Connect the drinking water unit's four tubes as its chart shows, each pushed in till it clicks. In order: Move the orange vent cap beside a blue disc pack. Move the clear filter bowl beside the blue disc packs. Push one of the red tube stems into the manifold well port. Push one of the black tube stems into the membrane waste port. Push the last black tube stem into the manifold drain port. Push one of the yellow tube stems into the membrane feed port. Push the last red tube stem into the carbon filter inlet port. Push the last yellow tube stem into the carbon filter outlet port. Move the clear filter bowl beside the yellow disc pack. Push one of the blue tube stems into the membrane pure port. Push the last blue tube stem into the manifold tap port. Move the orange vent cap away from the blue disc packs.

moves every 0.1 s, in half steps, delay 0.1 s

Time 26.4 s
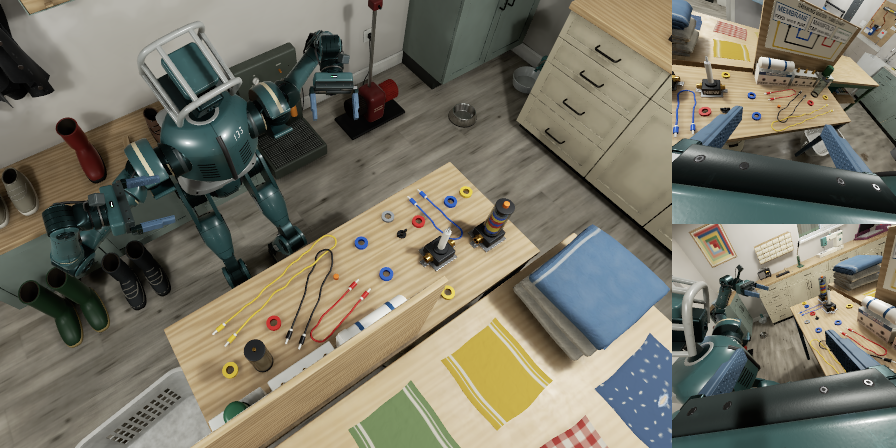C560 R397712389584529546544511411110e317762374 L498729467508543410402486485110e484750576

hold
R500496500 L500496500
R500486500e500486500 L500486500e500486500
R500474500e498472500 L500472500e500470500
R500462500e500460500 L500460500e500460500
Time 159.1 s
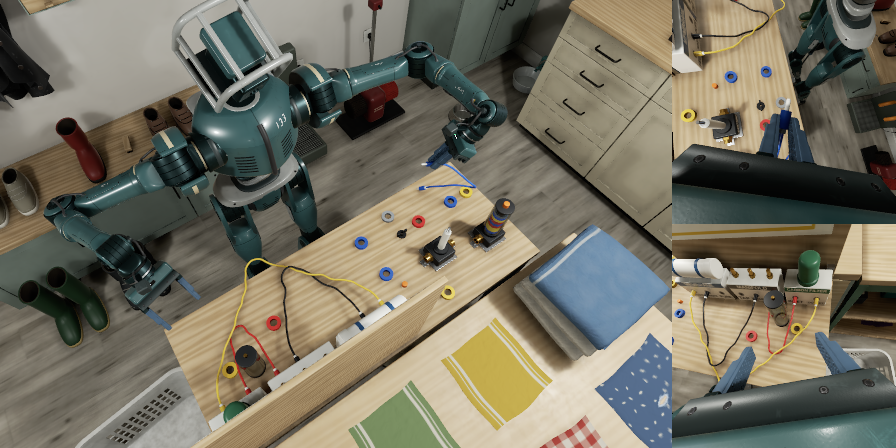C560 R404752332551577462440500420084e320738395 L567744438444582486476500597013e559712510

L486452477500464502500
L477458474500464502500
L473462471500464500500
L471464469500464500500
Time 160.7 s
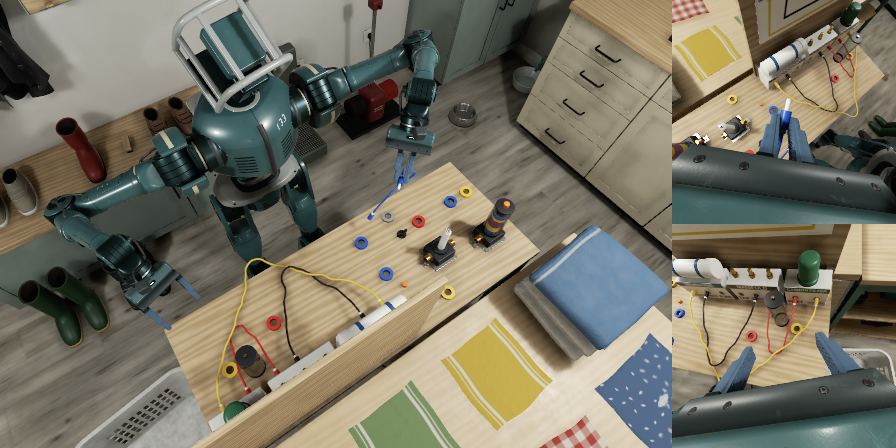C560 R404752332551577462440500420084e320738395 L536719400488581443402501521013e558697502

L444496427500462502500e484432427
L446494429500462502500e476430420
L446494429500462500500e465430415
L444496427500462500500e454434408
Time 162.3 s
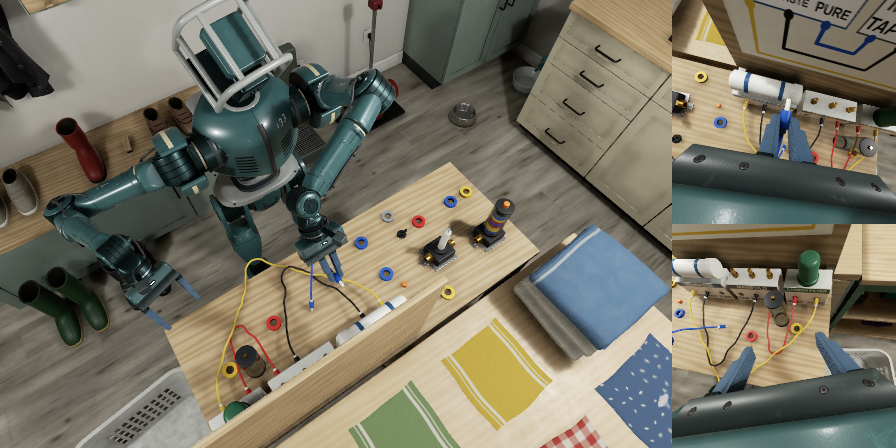C560 R404752332551577462440500420084e320738395 L497745347531584455417500444013e520676432

L499606492506500503500
L499606490504502504500
L499606490505502506500
L499604492507500505500e493556467
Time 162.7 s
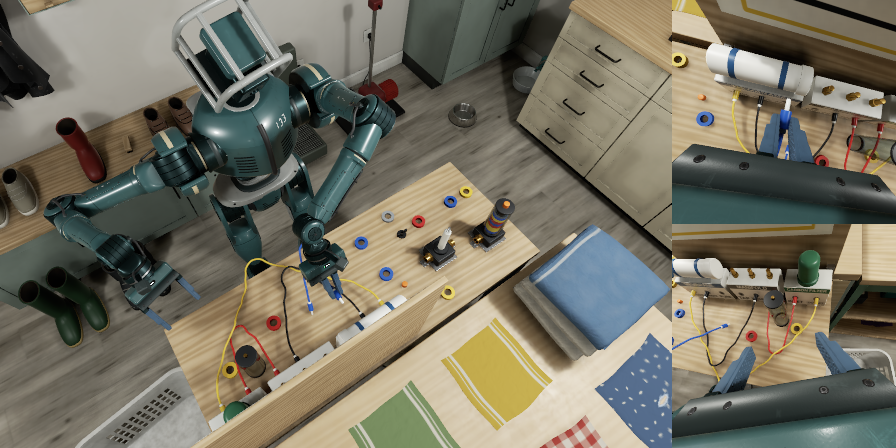C560 R404752332551577462440500420084e320738395 L497769345527587459417500444013e520689424

L499604492506500503500e489558467
L499602490506502503500e493566471
L499600490504502504500e505584475
L501592492504500504500e506584481
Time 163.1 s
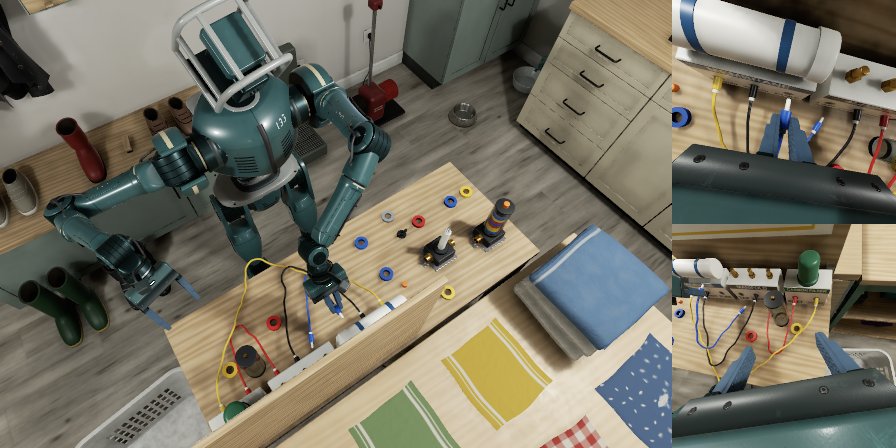C560 R404752332551577462440500420084e320738395 L497792343525590463416500445013e519704417

L503576492502500504500e507574489
L501556492e505560493
L503536494500500500500
L504520496
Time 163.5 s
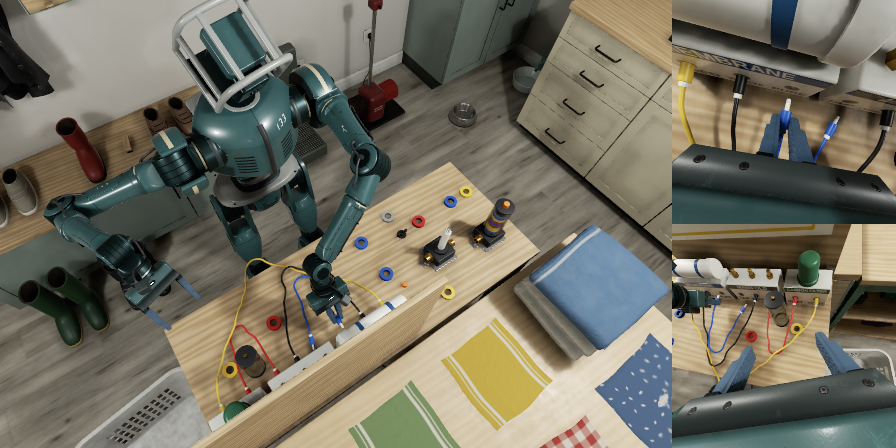C560 R404752332551577462440500420084e320738395 L498805341524590464417500445013e519717416

hold
L500500500
hold
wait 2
L502496496504500504500
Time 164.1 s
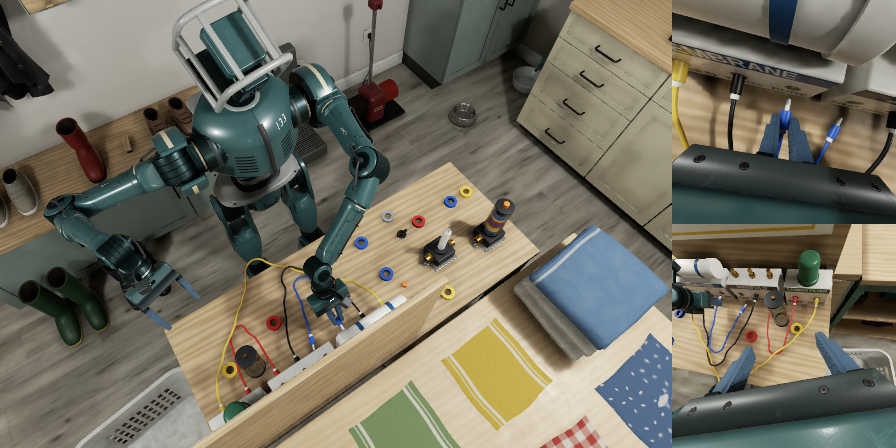C560 R404752332551577462440500420084e320738395 L498806341524590464417500445013e519718415

L503494490509500505500
L505496489
L503498492502500502500
L503500492
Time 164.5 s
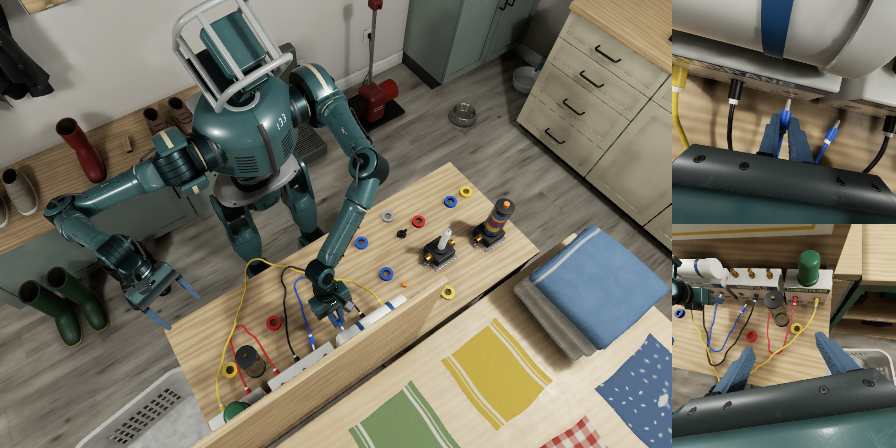C560 R404752332551577462440500420084e320738395 L499805339521592468417500445013e519719415

L505500491
L507500491
L505500491
L505500489
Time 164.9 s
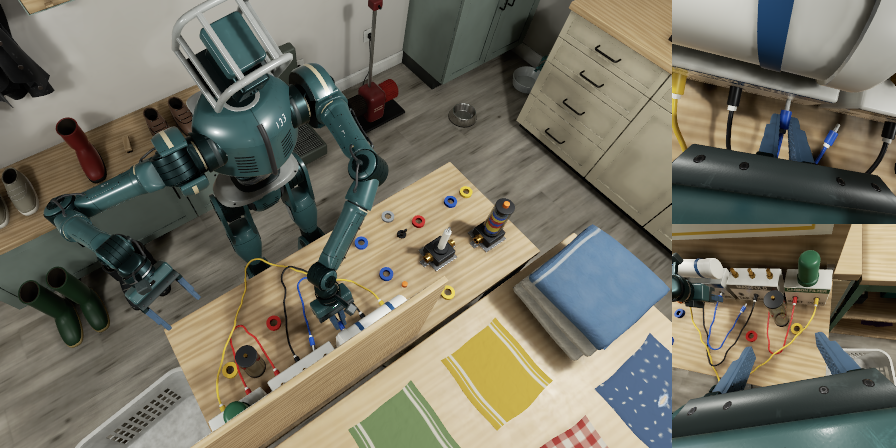C560 R404752332551577462440500420084e320738395 L500805338521593468417500445013e518720415

L507498489
L509498491
L513498489
hold
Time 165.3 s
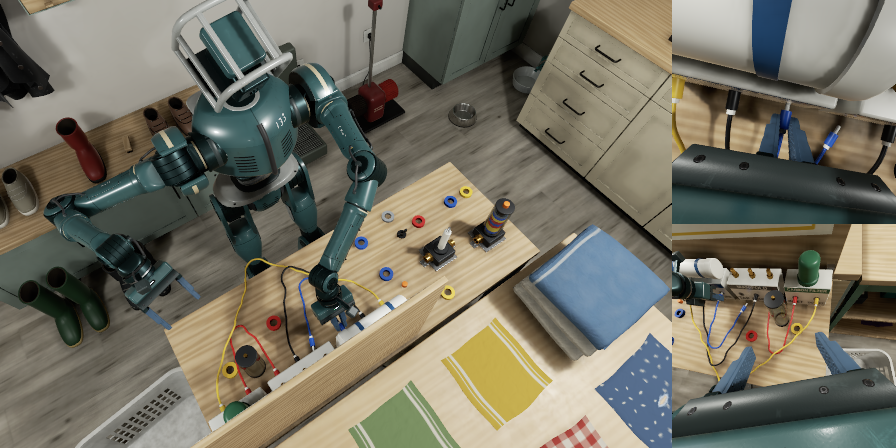C560 R404752332551577462440500420084e320738395 L501805337520593469417500445013e518721415

hold
hold
L509498493
L516496482
L525496473
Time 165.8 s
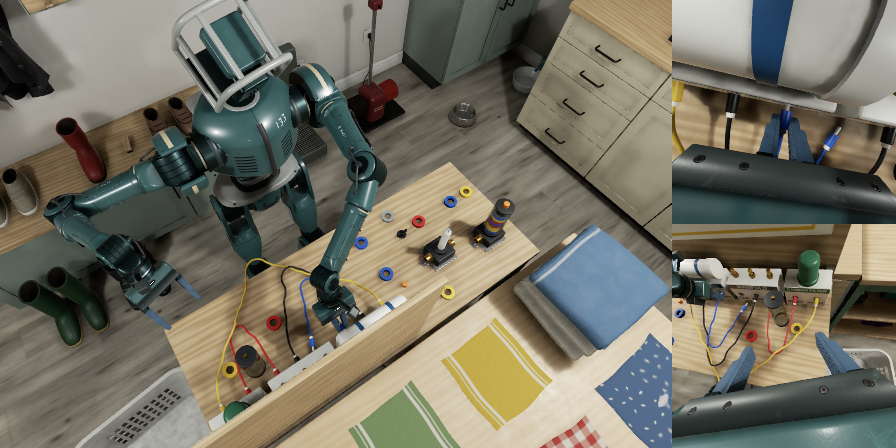C560 R404752332551577462440500420084e320738395 L501805336520593469416500445013e517722415

L531496469496500496500
L535496466
L537494470
L541494468
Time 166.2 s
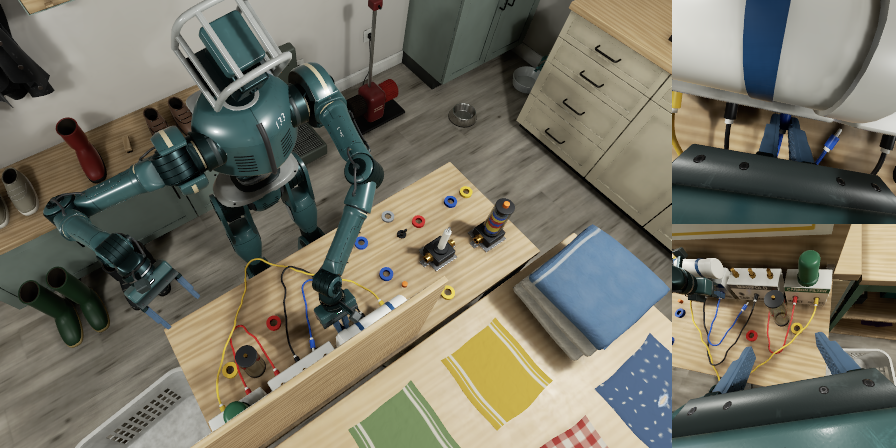C560 R404752333551577462440500420084e320738395 L502805335519594472416500445013e516724414

L543494469489498493500
L543494471
L543494471
hold
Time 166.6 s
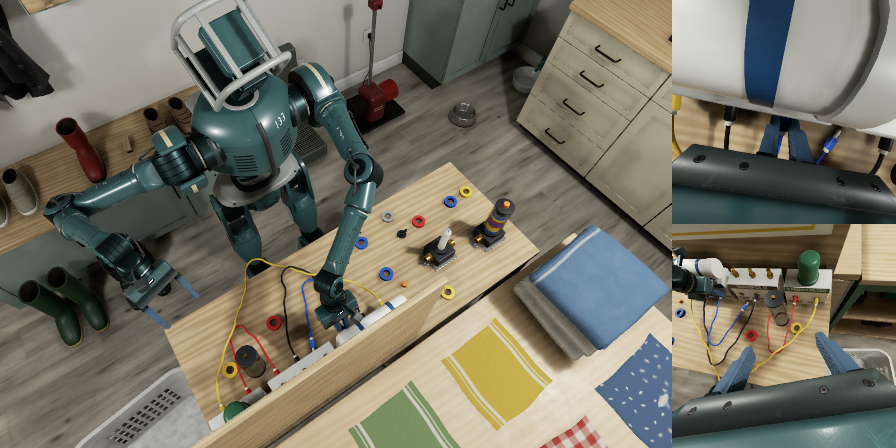C560 R403752333552577462440500420084e320738395 L502805334518594471416499445013e516724414

hold
L532496479
L523496486
L513496493
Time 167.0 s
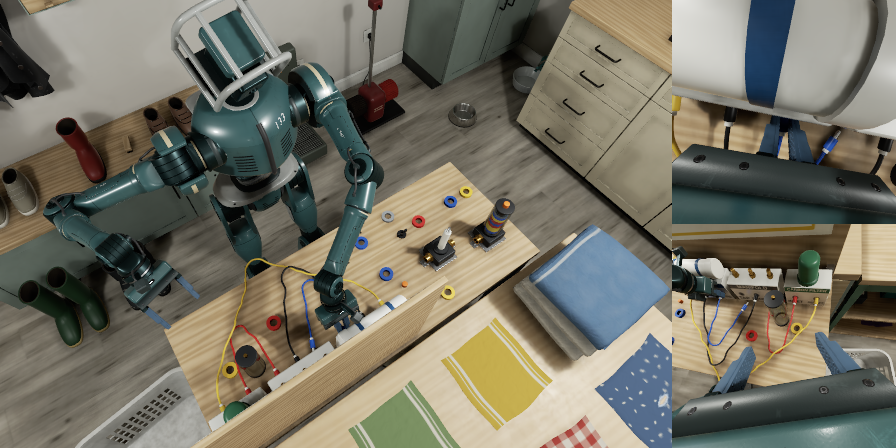C560 R404752332551577462440500420084e320738395 L502805334519593470416499445013e517724414

L506498497
L504498498
hold
hold
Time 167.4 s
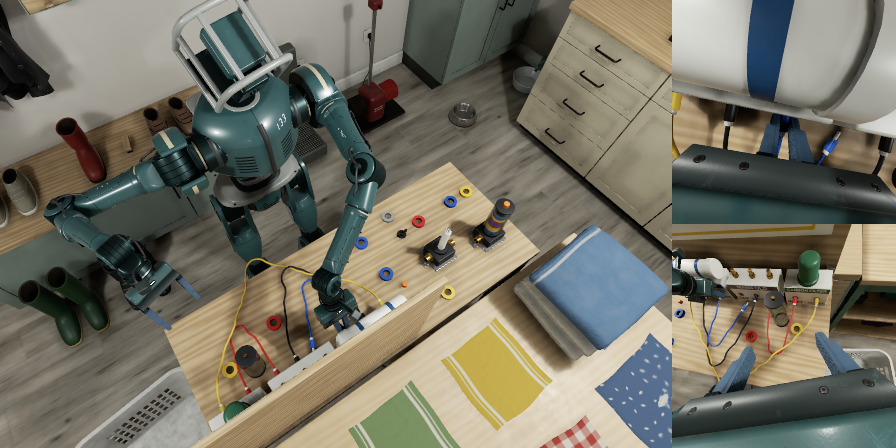C560 R404752332551577462440500420084e320738395 L502805334521592468417500445013e517723414

L502498500
L500498502
L498498502
L496498504
hold
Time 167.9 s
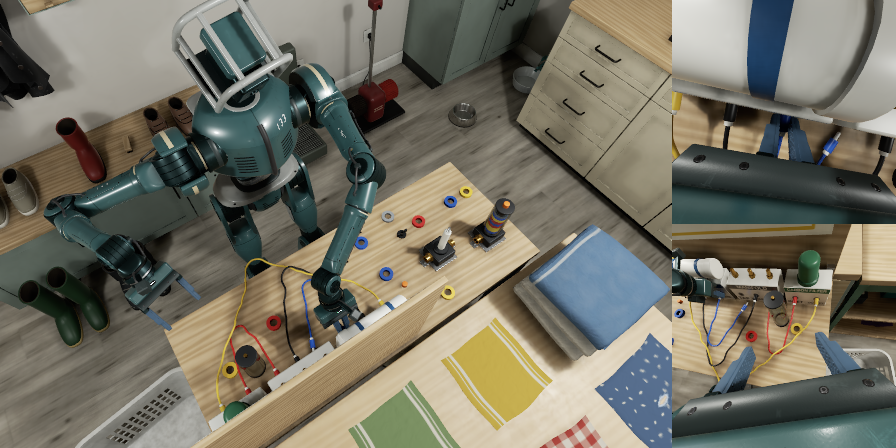C560 R404752332551577462440500420084e320738395 L502805334521592467417500445013e517722414

hold
hold
L496500502500500500516
L496498500
L496492502
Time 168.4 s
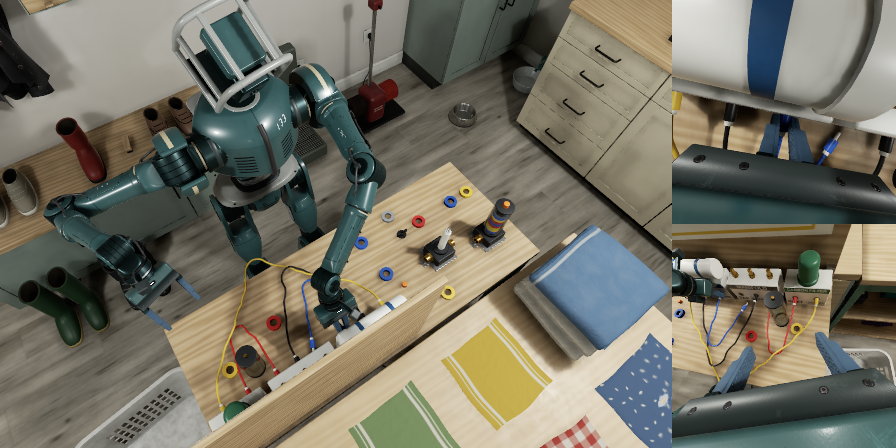C560 R404752332551577462440500420084e320738395 L502805334522592467417500445017e517722414

L496482504
L495470509
L493458511
L491450513
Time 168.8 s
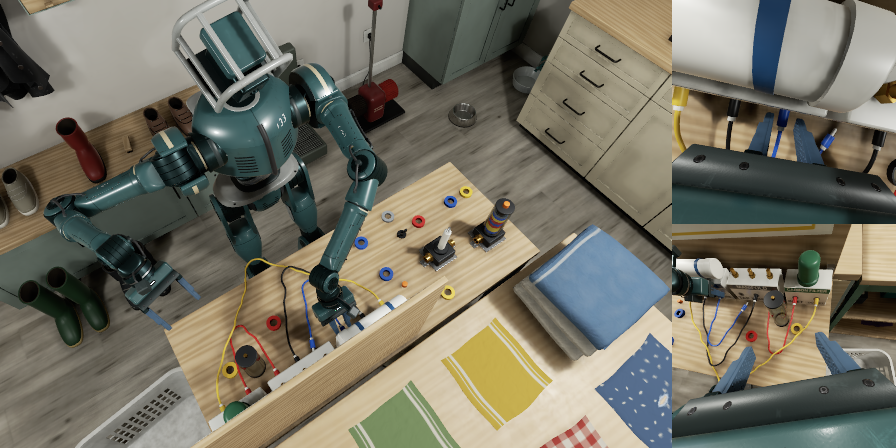C560 R404752332551577462440500420084e320738395 L501801335522592467417500445029e518719415

L493448513
L495454511
L495464507
L496480502
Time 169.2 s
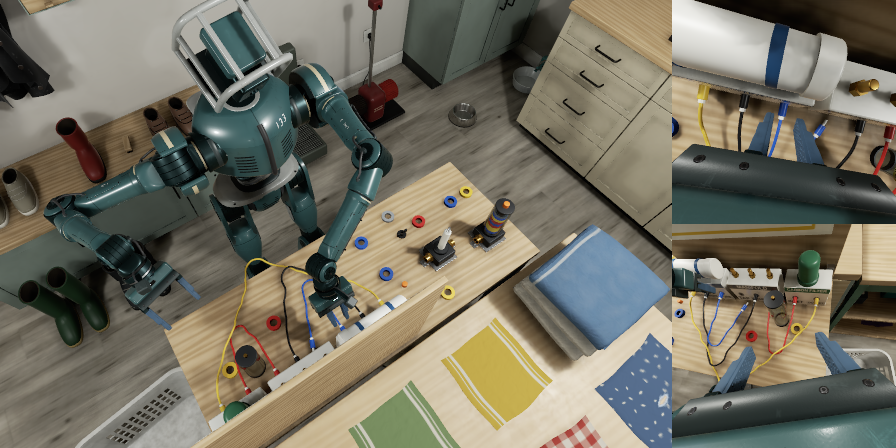C560 R404752332551577462440500420084e320738395 L500790338522592467417500445029e521711417

hold
hold
L487508495496506496500
L473514489491514495500
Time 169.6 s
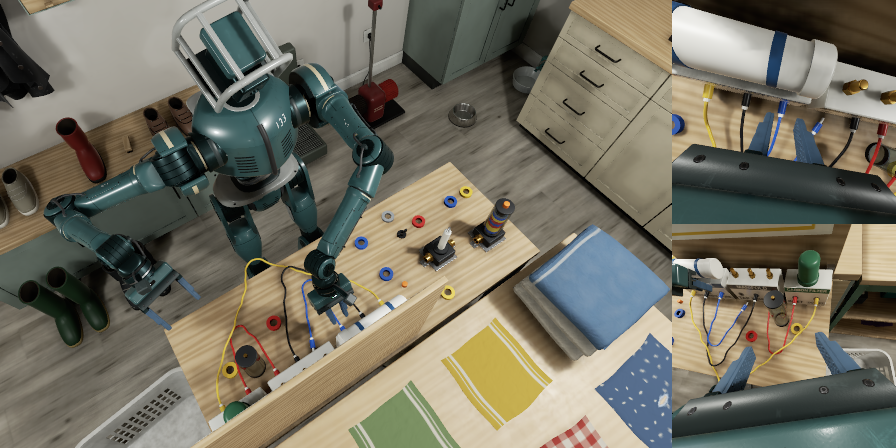C560 R404752332551577462440500420084e320738395 L499788338522592467417500445029e521710417

L460522482485520493500
L451526477481524492500
L447530477479526492500
L445532478479528492500e485536490
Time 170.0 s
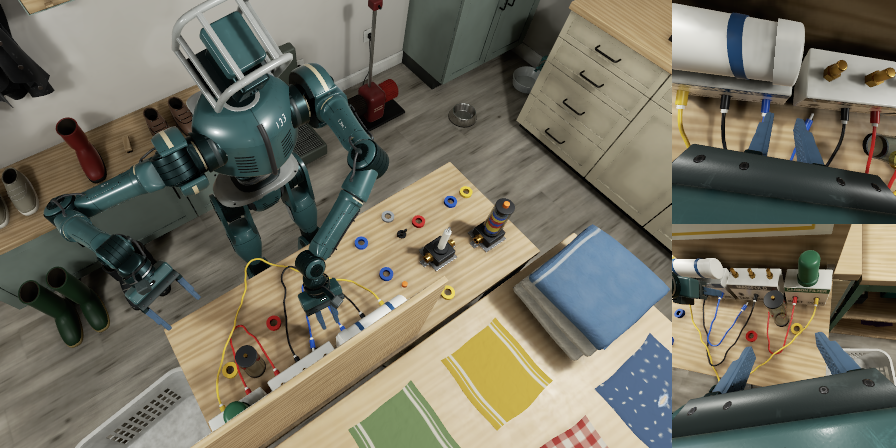C560 R404752332551577462440500420084e320738395 L491792334521587455410499457029e517712415

L452536479481526492500e497560494
Re500500500 L458540482483522494500e493558495
L471538487487514495500e490542497
L481534492492510497500e492540497
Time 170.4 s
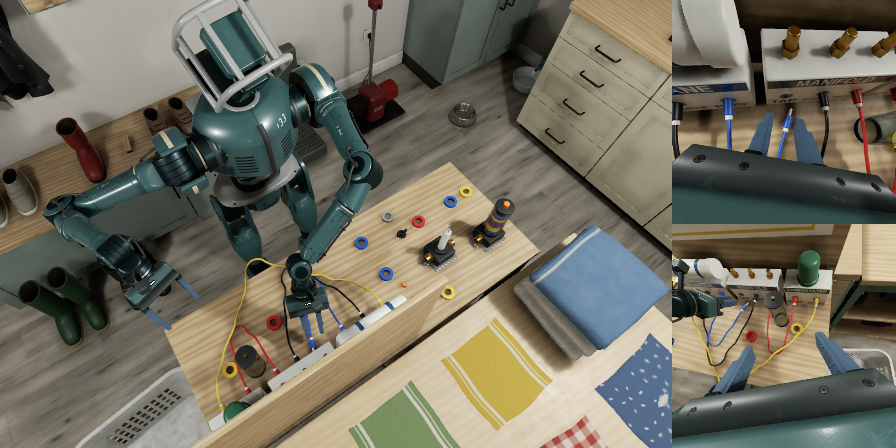C560 R404752332551577462440500420084e320738395 L480801329515577439403500476029e514724413

L491518495
L498506498498502500500
hold
hold
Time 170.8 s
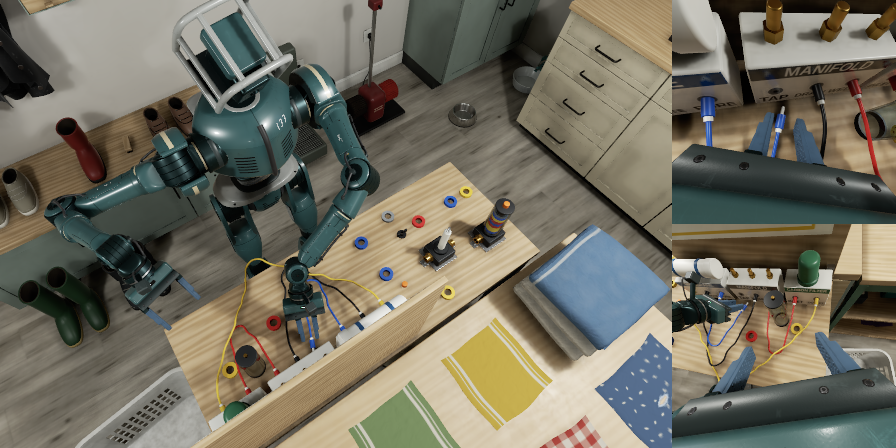C560 R404752332551577462440500420084e320738395 L478805328514575436402501480029e514727413

hold
L504514496
L507528491500502502500
L505534491
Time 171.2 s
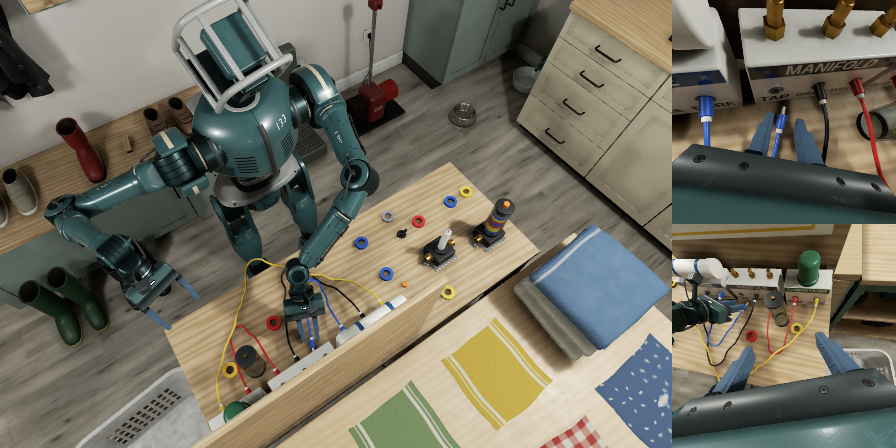C560 R404752332551577462440500420084e320738395 L479807328514576436402500480029e513728413

L501534494498502500500
L500528498e496534502
L500520500e505532510
L502512500
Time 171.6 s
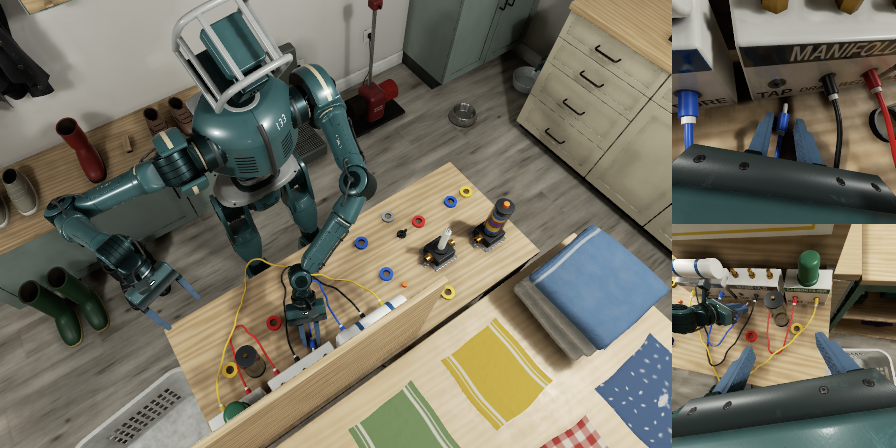C560 R404752332551577462440500420084e320738395 L479814327512575435402500481029e513736414

hold
hold
hold
L500500500500500500471
hold
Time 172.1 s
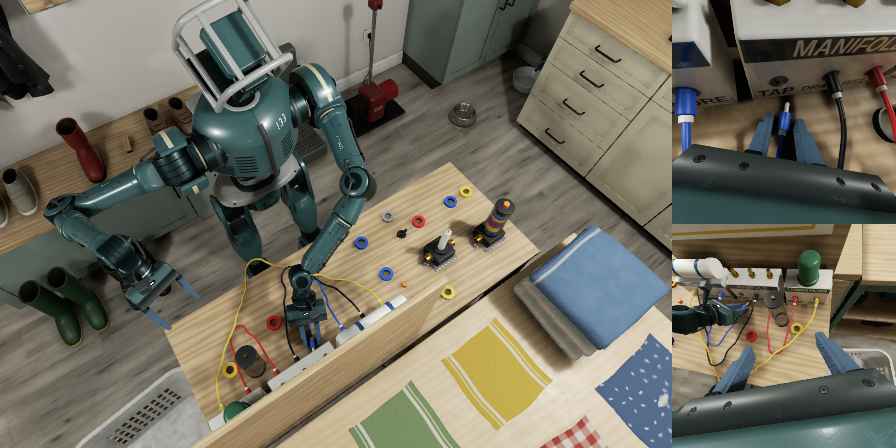C560 R404752332551577462440500420084e320738395 L479814327513575435402500481029e513737414

hold
hold
hold
hold
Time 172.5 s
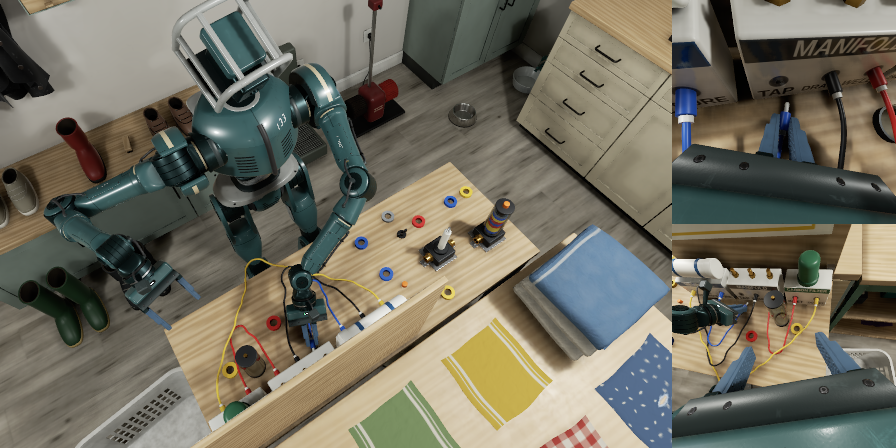C560 R404752332551577462440500420084e320738395 L479814327513575435402500481014e513737414

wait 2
L500494500
L500484502500496500500
L498474504500490500500
L497466506500482500500
L497466506502474500500
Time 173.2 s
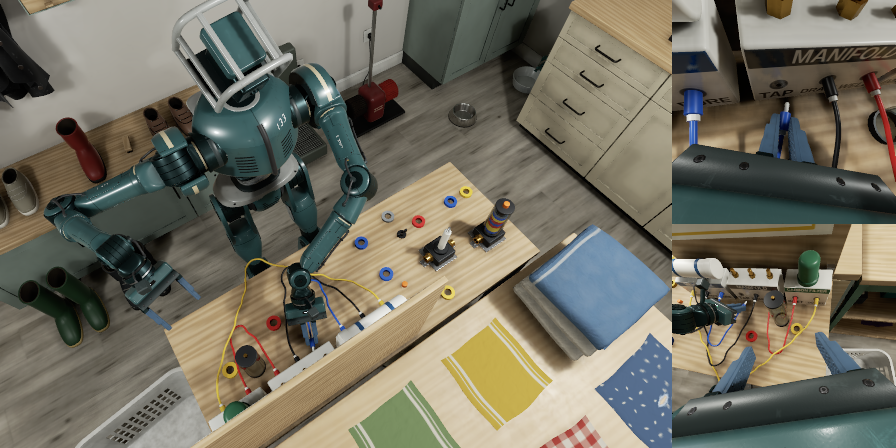C560 R404752332551577462440500420084e320738395 L479810327516575436403500476014e513734414

L497470508502468500500
L501480506500466500500
L502490502500470500500
L504498498500476500500
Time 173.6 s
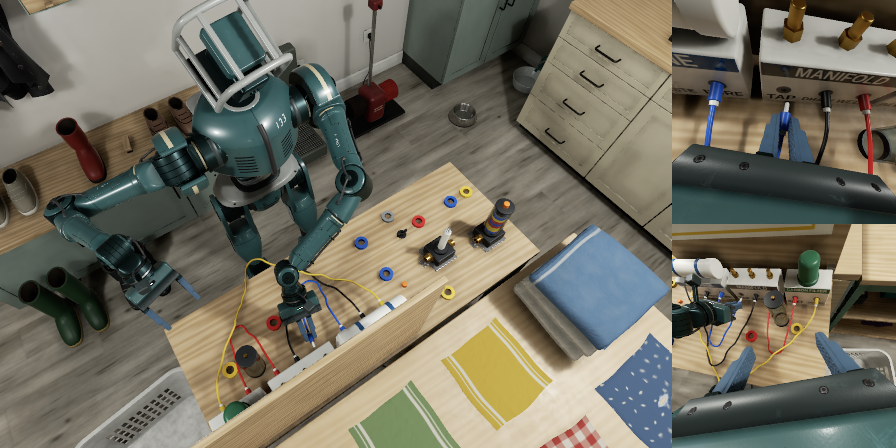C560 R404752332551577462440500420084e320738395 L479805329530576442411500454014e507733412

L504502496500484500500
L504504496500492500500
hold
hold
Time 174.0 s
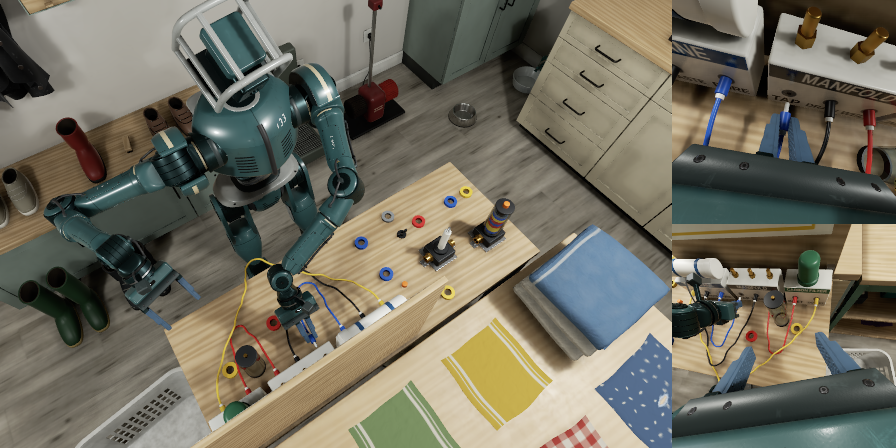C560 R404752332551577462440500420084e320738395 L479805328536576445417500445014e504735411

hold
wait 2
L503502494
L507502489
L507500487
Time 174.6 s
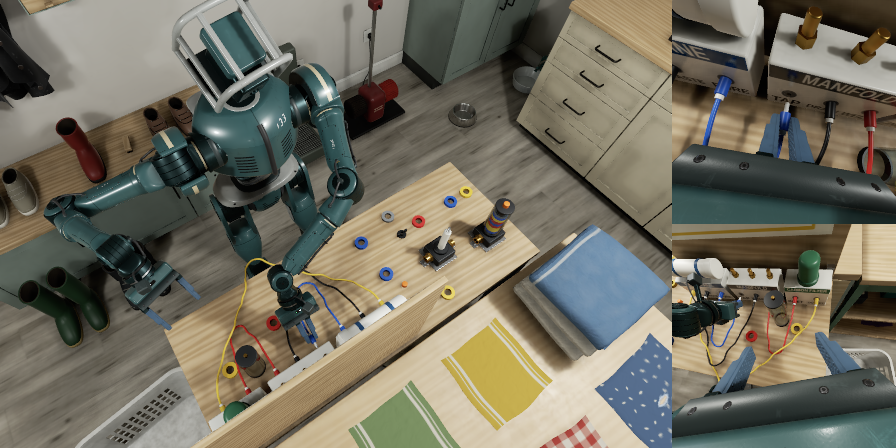C560 R404752332551577462440500420084e320738395 L480805327536576445417500445014e504735411

L509500485
L509500487
L507498489
L507498489
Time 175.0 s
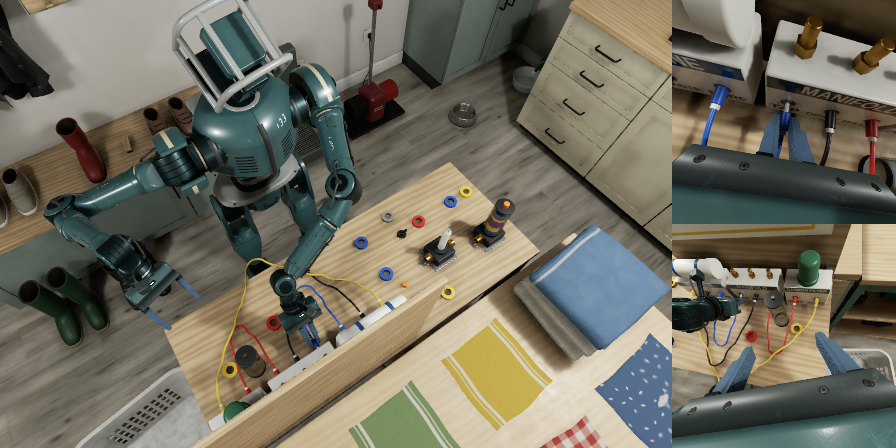C560 R404752332551577462440500420084e320738395 L482805325536576446417500445014e503736411

L509500489
L511502489
L513502489
hold
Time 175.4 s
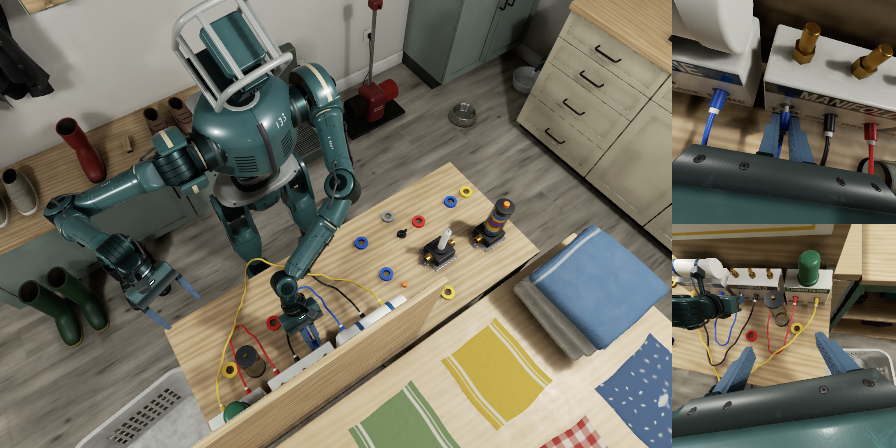C560 R404752332551577462440500420084e320738395 L483805323536576446416500445014e502736411

hold
L509500493
L518500484
L528500475
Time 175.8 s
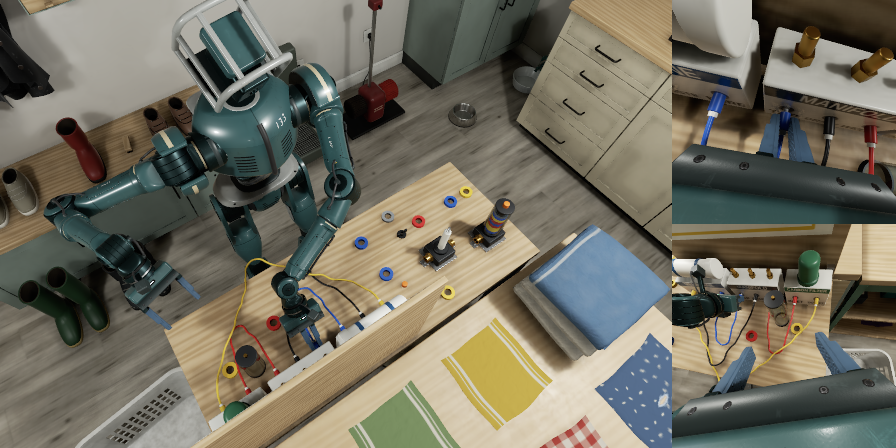C560 R404752332551577462440500420084e320738395 L483805323535576446416500445014e502736411

L533500470
L537500470
L541498470
L547496469493498495500
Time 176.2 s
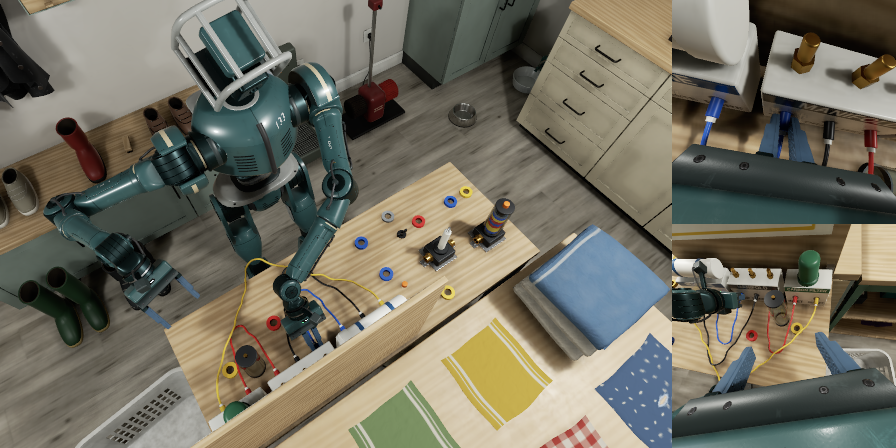C560 R404752333551577462440500420084e320738395 L484805322534578447416499445014e501737411

L551496471
L553494472
hold
hold
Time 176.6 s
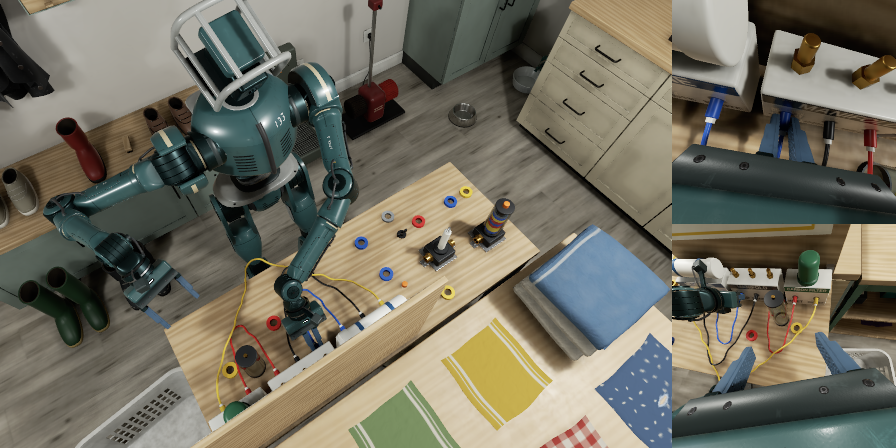C560 R403752332552577462440500420084e320738395 L484805322532578447416499446014e502737411

L542494478
L529496485
L519498490
L510498495
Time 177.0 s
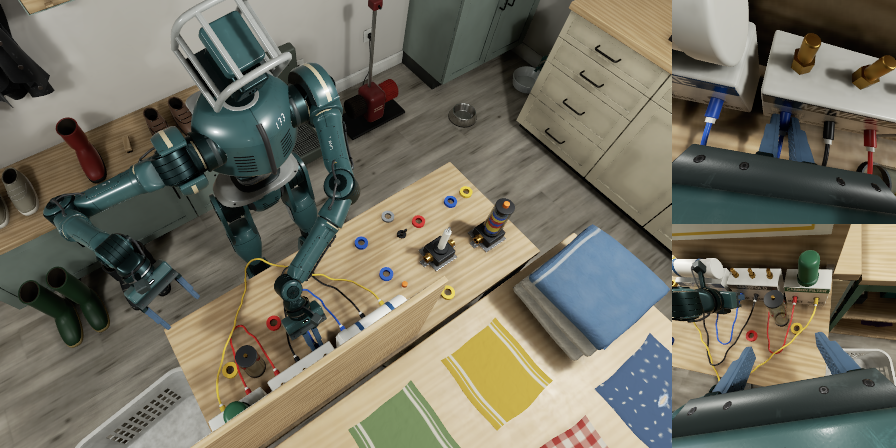C560 R404752332551577462440500420084e320738395 L484805322533578447416499446014e502736411

L510498495
hold
L510498497
hold
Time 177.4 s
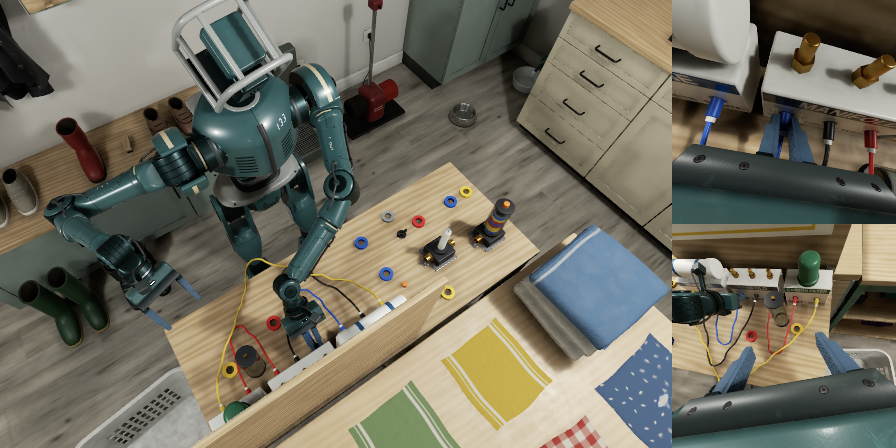C560 R404752332551577462440500420084e320738395 L484805322535576446416499445014e502736411

hold
L506498497
L502498500
L500500500
L496500502
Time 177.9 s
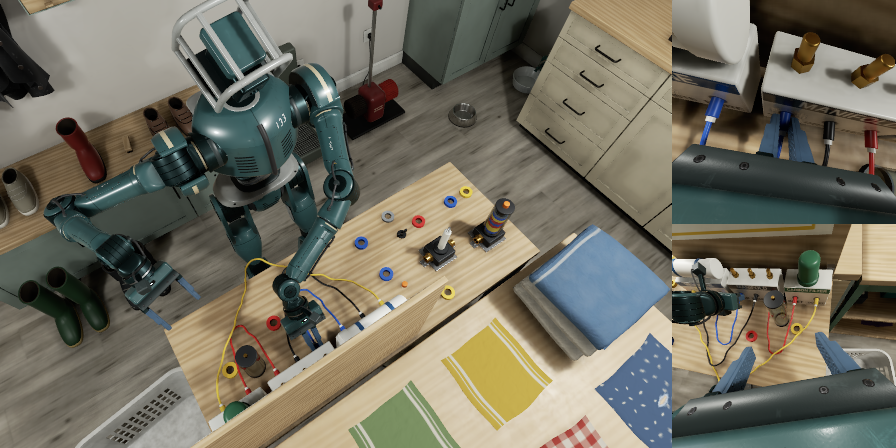C560 R404752332551577462440500420084e320738395 L484805322536576446417500445014e501736411

hold
hold
hold
L496500502500500500516
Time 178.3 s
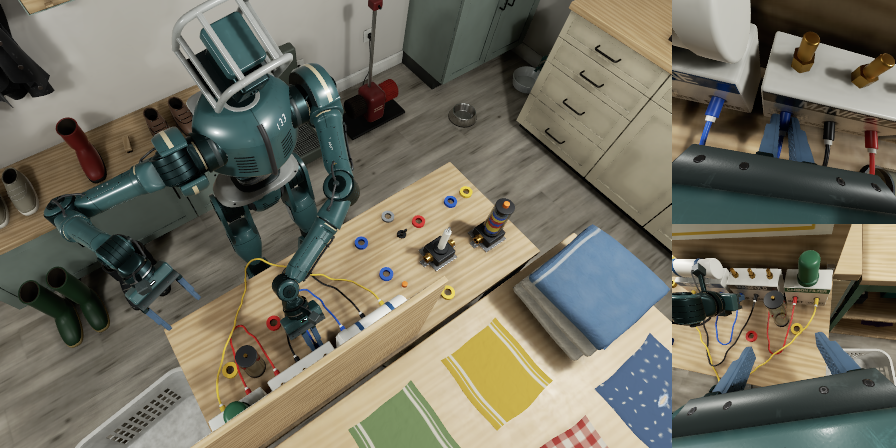C560 R404752332551577462440500420084e320738395 L484805322536575445417500445014e501737411

L498500500
hold
hold
L498496502
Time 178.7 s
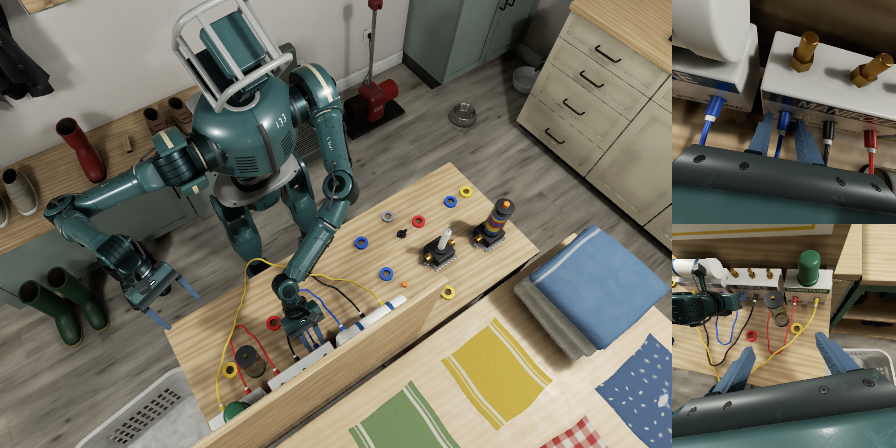C560 R404752332551577462440500420084e320738395 L483805322536575445417500445030e501737411

L496486504
L497474506
L495464509
L493454511
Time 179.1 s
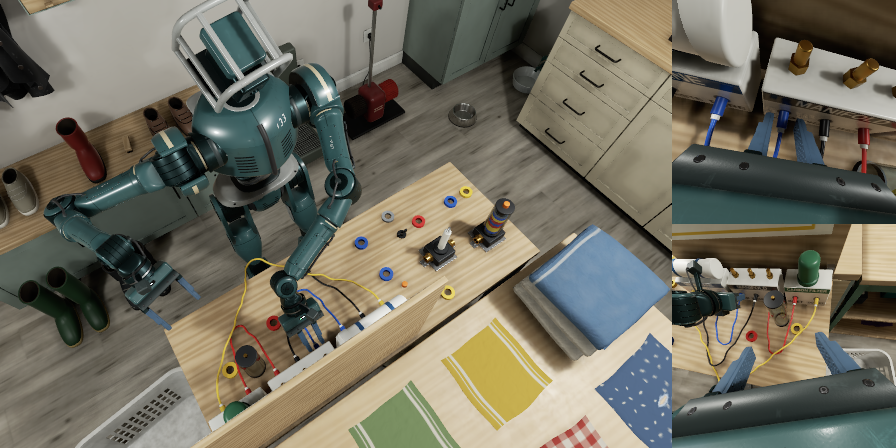C560 R404752332551577462440500420084e320738395 L482800323536575445417500445030e503733411

L491446513
L493450511
L495458509
L497472506
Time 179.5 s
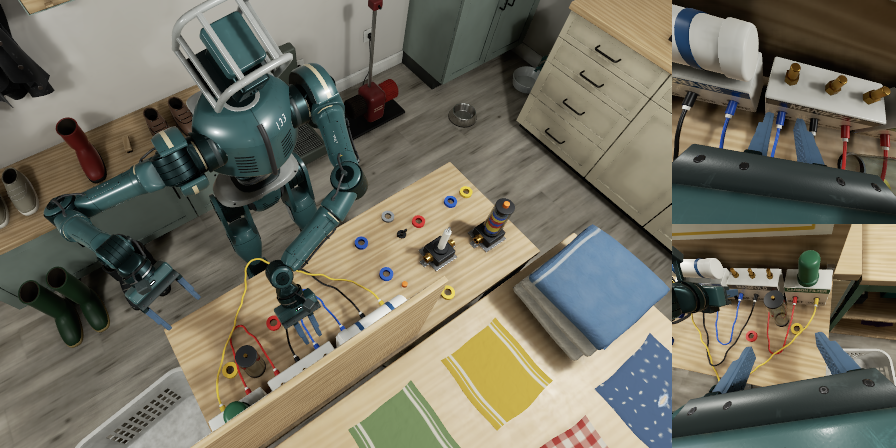C560 R404752332551577462440500420084e320738395 L481789325536575445417500445030e507726411

hold
hold
hold
L500500500
L504500502500500500506
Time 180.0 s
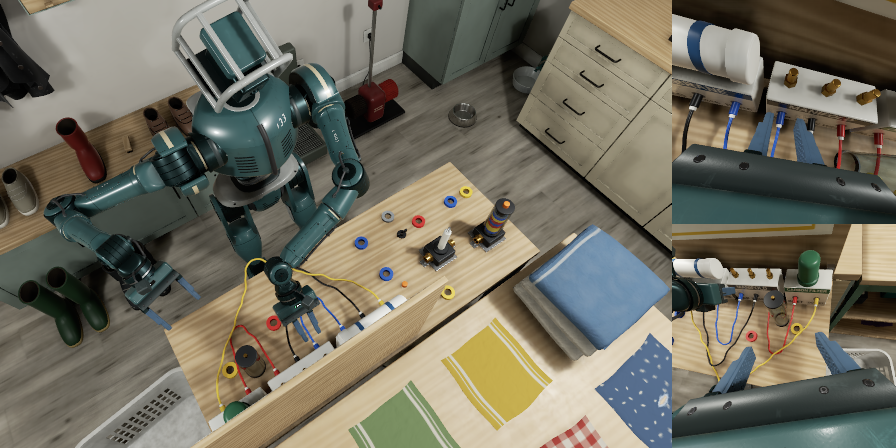C560 R404752332551577462440500420084e320738395 L481788326536575445417500445030e507725411

L519502512
L541504526500502500500
L562508540
L578510550500502500500
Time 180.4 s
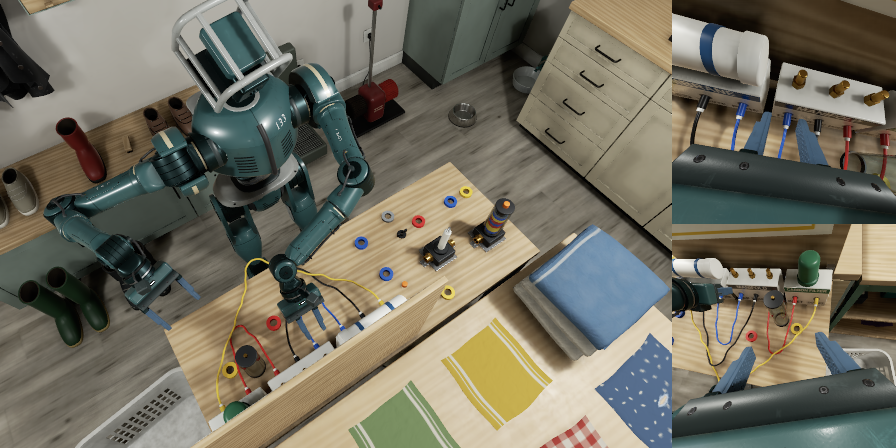C560 R404752332551577462440500420084e320738395 L485788329536575445416500445036e513724413

L584510556500504500500e587482545
L588510557502504500500e582480552
L589512559e581484560
L589512559502502500500
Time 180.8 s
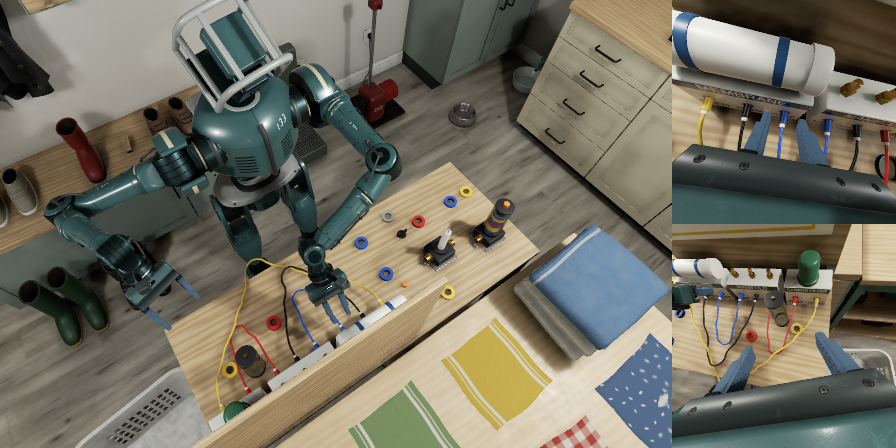C560 R404752332551577462440500420084e320738395 L503790340535575444415500447036e531721422

L588512557500504502500
L590510557500504502500
L588510557e556488573
L588512557502502500500
